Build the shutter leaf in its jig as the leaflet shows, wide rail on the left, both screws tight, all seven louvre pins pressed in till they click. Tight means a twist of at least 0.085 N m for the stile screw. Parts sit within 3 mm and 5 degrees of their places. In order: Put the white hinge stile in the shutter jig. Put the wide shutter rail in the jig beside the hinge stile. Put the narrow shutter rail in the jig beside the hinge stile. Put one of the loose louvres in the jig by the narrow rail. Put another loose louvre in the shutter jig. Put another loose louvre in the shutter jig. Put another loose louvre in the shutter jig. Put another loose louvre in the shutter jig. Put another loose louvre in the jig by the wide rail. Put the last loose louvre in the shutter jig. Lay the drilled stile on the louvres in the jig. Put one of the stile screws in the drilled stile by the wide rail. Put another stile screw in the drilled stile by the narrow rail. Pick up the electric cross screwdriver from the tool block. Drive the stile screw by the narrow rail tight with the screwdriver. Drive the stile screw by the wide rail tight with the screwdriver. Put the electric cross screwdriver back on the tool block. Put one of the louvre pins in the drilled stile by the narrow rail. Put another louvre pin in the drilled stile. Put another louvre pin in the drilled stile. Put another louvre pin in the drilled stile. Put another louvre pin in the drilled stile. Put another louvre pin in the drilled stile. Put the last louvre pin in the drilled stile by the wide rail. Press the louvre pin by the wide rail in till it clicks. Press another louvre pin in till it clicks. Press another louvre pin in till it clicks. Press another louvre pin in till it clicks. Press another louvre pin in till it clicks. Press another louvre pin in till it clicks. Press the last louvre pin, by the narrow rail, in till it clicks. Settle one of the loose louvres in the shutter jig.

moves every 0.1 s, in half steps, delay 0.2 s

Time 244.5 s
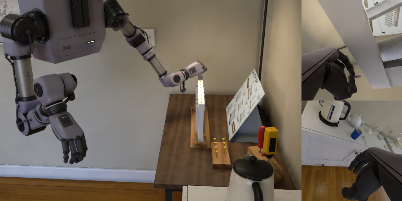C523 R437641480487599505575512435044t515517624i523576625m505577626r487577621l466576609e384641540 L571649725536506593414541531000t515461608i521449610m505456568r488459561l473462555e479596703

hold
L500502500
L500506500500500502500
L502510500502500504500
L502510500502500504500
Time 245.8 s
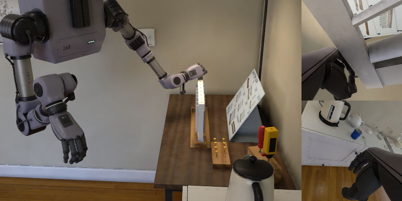C523 R437641480487599505575512435044t515517624i523576625m505577626r487577621l466576609e384641540 L571653725536506593413538531000t515461608i521449610m505456568r488459561l473462555e478599702

L500502500
L500504498
L500506498
L500506500
L500506502
L500506500
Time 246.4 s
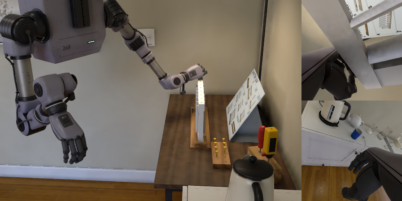C523 R437641480487599505575512435044t515517624i523576625m505577626r487577621l466576609e384641540 L571654725536506593413538531000t515461608i521449610m505456568r488459561l473462555e478600701

hold
L500500500
hold
hold
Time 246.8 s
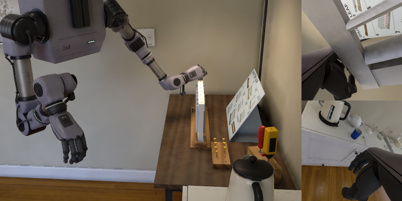C523 R437641480487599505575512435044t515517624i523576625m505577626r487577621l466576609e384641540 L571655725536507593413538531000t515461608i521449610m505456568r488459561l473462555e478601700

L500502500
L500504500
L500506500502502502500t501497498i500505497
hold
L500502500500500500500
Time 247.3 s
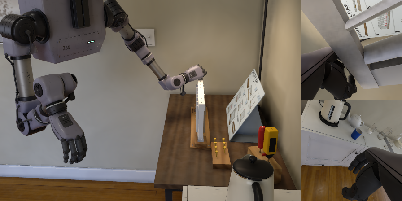C523 R437641480487599505575512435044t515517624i523576625m505577626r487577621l466576609e384641540 L571655725536506593413538531000t515461608i521449610m505456568r488459561l473462555e477602700

L500500500
hold
Lt500498499i500503498
Lt500499500i500501500
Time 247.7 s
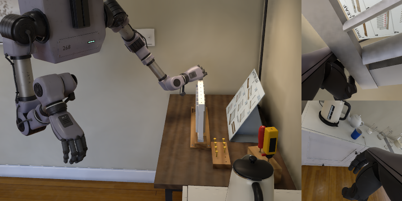C523 R437641480487599505575512435044t515517624i523576625m505577626r487577621l466576609e384641540 L571655725537506593413537532000t515461608i521449609m505456568r488459561l473462555e477602700

Lt500501500i500499500
hold
Lt500502500i500498500
hold
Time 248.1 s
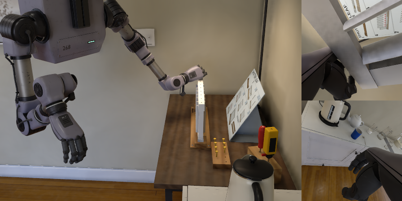C523 R437641480487599505575512435044t515517624i523576625m505577626r487577621l466576609e384641540 L571655725537506593413537532000t515461608i521449610m505456568r488459561l473462555e477602700

Lt500505500i500495500m500500501r500500501l500500501
Lt501508500i501491500m500500504r500501503l500501503
Li501491500m500500505r500501504
Lm500500504l500501503
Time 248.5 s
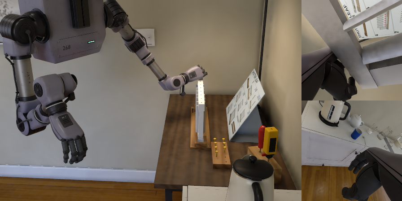C523 R437641480487599505575512435044t515517624i523576625m505577626r487577621l466576609e384641540 L571655725537506593413537532000t515464608i521446610m505456568r489459561l473462555e477602700

Lt500501500m500500503r500500502l500500502
Li500499500
L498494496r500500501
L494480484
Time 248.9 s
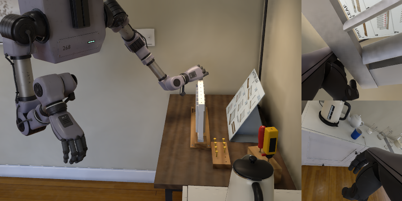C523 R437641480487599505575512435044t515517624i523576625m505577626r487577621l466576609e384641540 L571655725537506593413537532009t516471608i522437610m505457573r489460565l473463559e477602700

L491464473
L492448461498498498500
L494444442492494497500
L500454416481488496500
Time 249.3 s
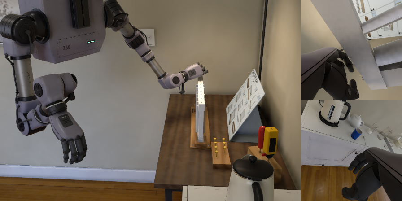C523 R437641480487599505575512435044t515517624i523576625m505577626r487577621l466576609e384641540 L570650721537506593413537532009t516470608i522437610m505457574r489460566l473462559e478598703

L505468393474486499500
L508480381466488501500
L510488378462490504500
L508498383461494508500
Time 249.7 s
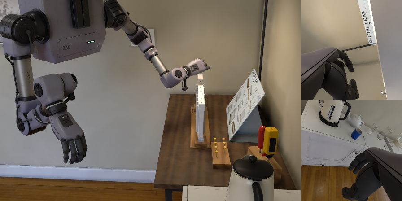C523 R437641480487599504575512435044t515517624i523576625m505577626r487577621l466576609e384641541 L570642702530521593411542519009t516470608i522437610m505457574r489460566l473462559e482593704

L508508383459498508500
L506518395461500508500
L505526407463500508500
L505528427468500505500
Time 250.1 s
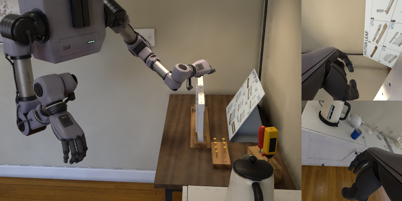C523 R437641480487599504575512435044t515517624i523576625m505577626r487577621l466576609e384641541 L571643677524548584409541503009t516470608i522437610m505457574r489460566l473462559e482607695

L503524449478502504500
L502514476488502501500
L499504494
hold
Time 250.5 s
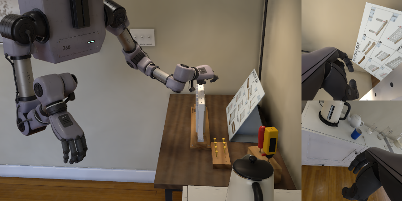C523 R437641480487599504575512435044t515517624i523576625m505577626r487577621l466576609e384641541 L572649662522565573407536495009t516470608i522437610m505457574r489460566l473462559e479620683

hold
B501501497
B504504486
B509508469
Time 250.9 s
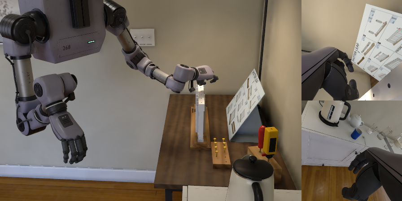C523 R437641480487599505575512435044t515517624i523576625m505577626r487577621l466576609e384641540 L572649662522566572407537495009t516470608i522437610m505457574r489460566l473462559e479620682

B515513451
B519516440
B521517435
B520517438
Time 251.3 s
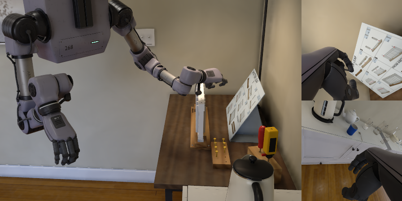C523 R430641478488599506567512427044t515517624i523576625m505577626r487577621l466576609e384641543 L584649645530566569407537505009t516470608i522437610m505457574r489460566l473462559e491620677

B517515446
B512511460
B506505479
hold
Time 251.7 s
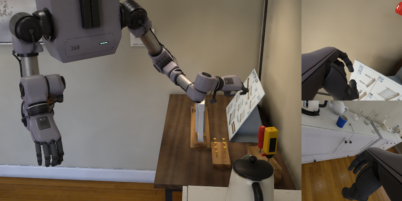C523 R421641477490599508554512417044t515517624i523576625m505577626r487577621l466576609e386641549 L601649615541565563409537521009t516470608i522437610m505457574r489460566l473462559e515620661

hold
hold
hold
hold
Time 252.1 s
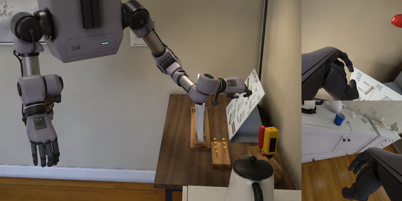C523 R419641477489599508552512416044t515517624i523576625m505577626r487577621l466576609e387641550 L602649611542566562410537523009t516470608i522437610m505457574r489460566l473462559e519620657

L496514478492500505500t500499500i500501500
L491532455483500510500
L487546435475500515500
L487558427472500517500
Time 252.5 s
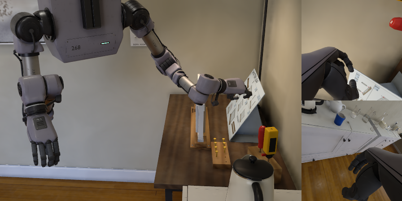C523 R419642477489599508552513416044t515517624i523576625m505577626r487577621l466576609e387641550 L602651608541569560409536521008t516470608i522437610m505457574r489460566l473462559e518622656

L486570421470500519500
L484582417468498519500
L484584419468498519500
L482586423468498519500
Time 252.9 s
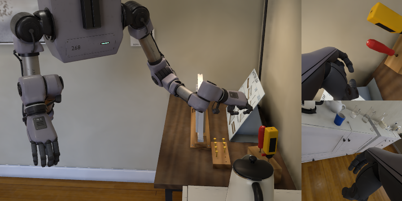C523 R419641477489599508552512416044t515517624i523576625m505577626r487577621l466576609e387641550 L598665591531584544405527514008t516470608i522438610m505457574r489460566l473462559e513631642

L482590425468496521500
L483590427470496521500
L483590427470496519500
L483584433472498519500
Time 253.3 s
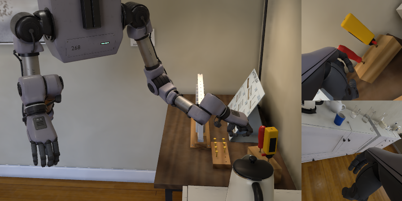C523 R419641477489599508552512416044t515517624i523576625m505577626r487577621l466576609e387641550 L594685574516596524401515506008t516470608i522438610m505457574r489460566l473462559e508636627

L486570445478498516500
L490552459483498512500
L493538473487498507500
L494524482490498505500
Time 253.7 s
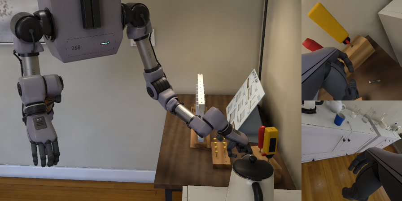C523 R419641477489599508552512416044t515517624i523576625m505577626r487577621l466576609e387641550 L591702560503600506400503503008t516470608i522438610m505457574r489460566l473462559e507638615

L497514490
L499508492
L500504498498500500500
L500500500
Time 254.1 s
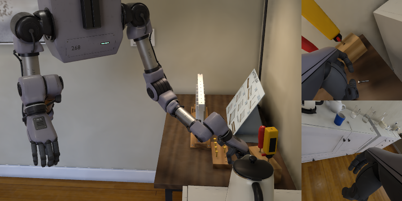C523 R419641477489599508552512416044t515517624i523576625m505577626r487577621l466576609e387641550 L589706556500600501400500501008t516470608i522438610m505457574r489460566l473462559e507637611

hold
hold
L502508500500506500500
L504520502502512500500
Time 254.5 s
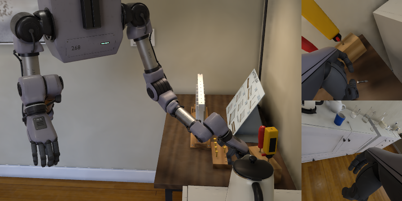C523 R419641477489599508552512416044t515517624i523576625m505577626r487577621l466576609e387641550 L589707556500600500400500501008t516470608i522438610m505457574r489460566l473462559e507637611

L506530503502514500500
L504536502500512500500
L502538500
L500536500
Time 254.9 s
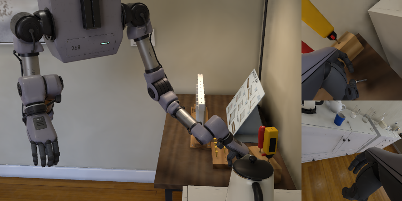C523 R419641477489599508552512416044t515517624i523576625m505577626r487577621l466576609e387641550 L590711556500600501400500509008t516470608i522438610m505457574r489460566l473462559e508637611

L500528500
L500520500
L498512500
Li500499500
